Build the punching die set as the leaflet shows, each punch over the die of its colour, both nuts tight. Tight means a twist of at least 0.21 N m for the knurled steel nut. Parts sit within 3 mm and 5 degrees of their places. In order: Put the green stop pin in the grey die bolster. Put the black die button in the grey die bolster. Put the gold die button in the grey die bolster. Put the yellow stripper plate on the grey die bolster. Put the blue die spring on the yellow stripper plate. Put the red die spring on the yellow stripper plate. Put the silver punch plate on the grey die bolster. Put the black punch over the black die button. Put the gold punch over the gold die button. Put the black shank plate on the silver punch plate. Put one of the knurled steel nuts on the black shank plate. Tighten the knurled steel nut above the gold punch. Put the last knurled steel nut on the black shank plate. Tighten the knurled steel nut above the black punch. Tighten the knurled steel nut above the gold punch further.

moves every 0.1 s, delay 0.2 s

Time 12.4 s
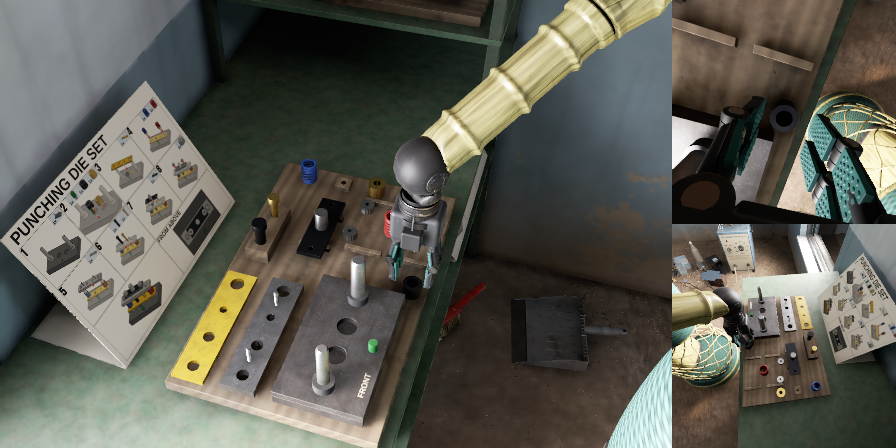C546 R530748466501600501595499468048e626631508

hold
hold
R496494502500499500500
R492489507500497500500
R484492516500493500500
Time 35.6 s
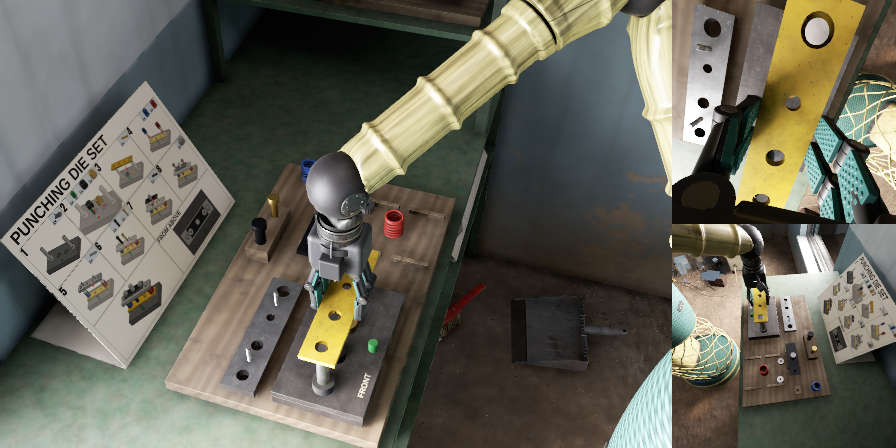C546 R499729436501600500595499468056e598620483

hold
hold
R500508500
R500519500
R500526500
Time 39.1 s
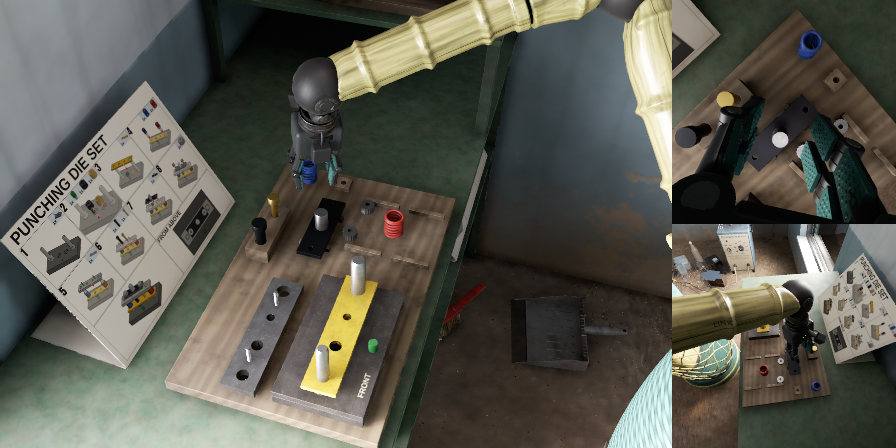C546 R486731512492597524597502522050e606639510

R491511552506489501500e500517514
R492518548506490501500e498518514
R493525541505492501500e496518513
R495528525503495501500e495515510
R498524510502497501500e495510506
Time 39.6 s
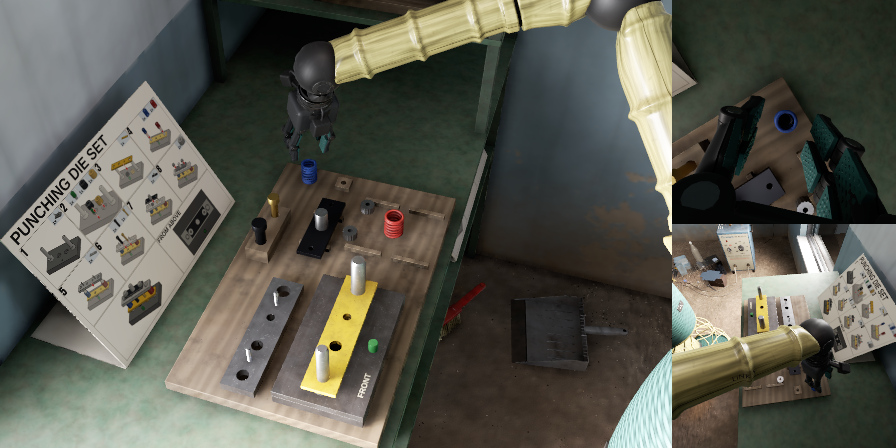C546 R482738539486594531591500541050e606648518

R500514502e497505502
R500504500501500500500e498502500
hold
hold
R500509497
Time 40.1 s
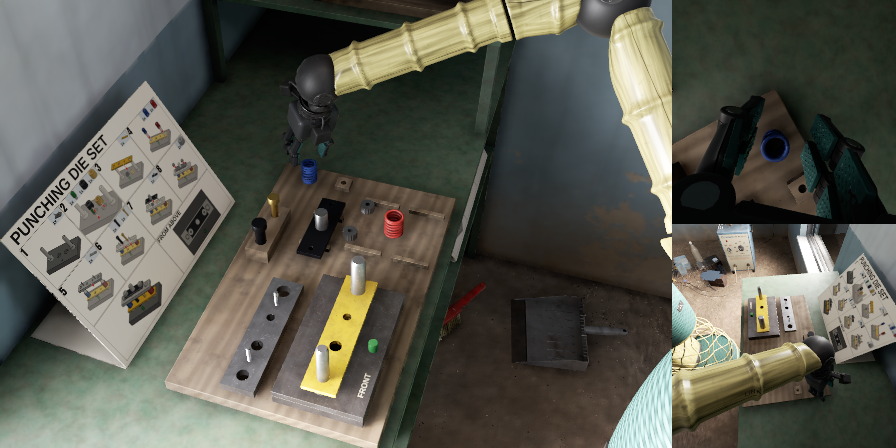C546 R481747544484593533590500544050e605653521

R500517496
R500520497
R500518499
R500510499
hold
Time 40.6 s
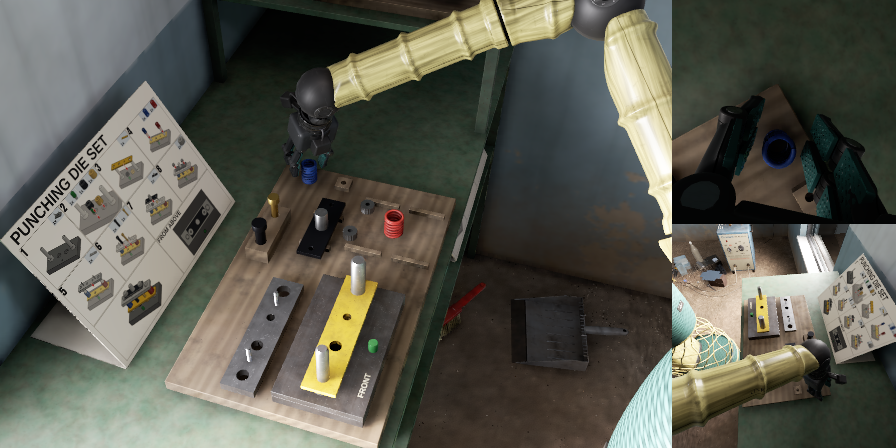C546 R481754544485593533590499544050e603654521

R500499499
R500500499500500500470
R500500500
hold
hold
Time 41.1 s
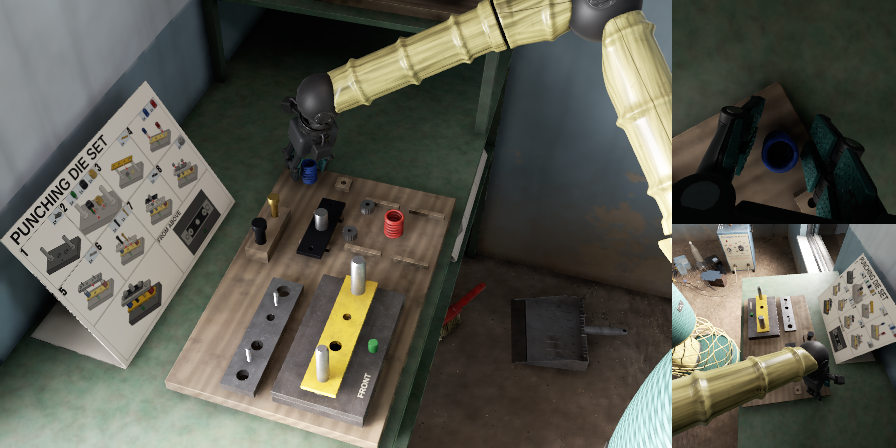C546 R481756544485593533590499544043e602655521

R500497499
R500486499e505498501
R500473496
R501469481500497500500
R502472465500494500500
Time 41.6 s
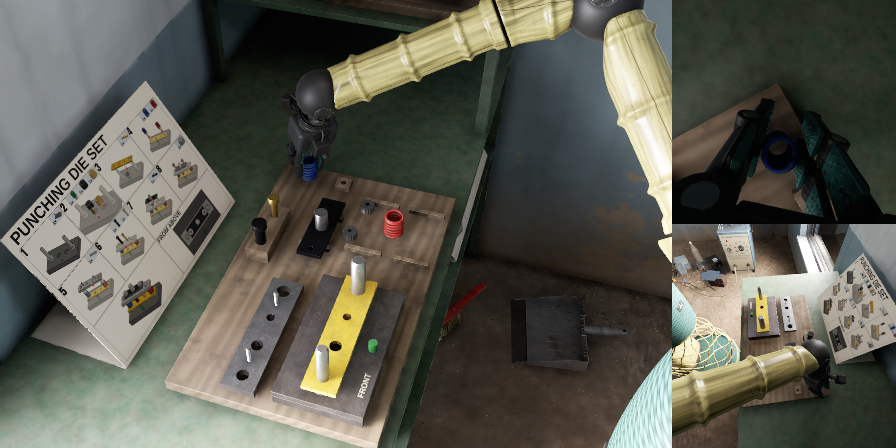C546 R481752544485593532590500544031e603654521

R503479454501493500500e507484490
R503485449500493500500e505486491
R503489447499493500500e502486490
R503489447499492499500e501486489
R503488447500492499500e500487488
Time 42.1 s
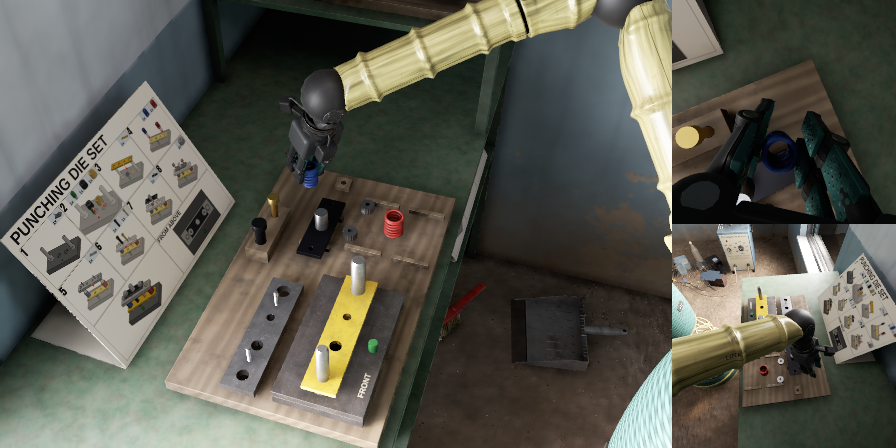C546 R482740522480593531584500554031e607646516

R503488447500492500500e499487488
R503489447499492500500e498487487
R503489447499493500500e496487486
R503489447499493500500e495488486
R502488447499492499500e494488485
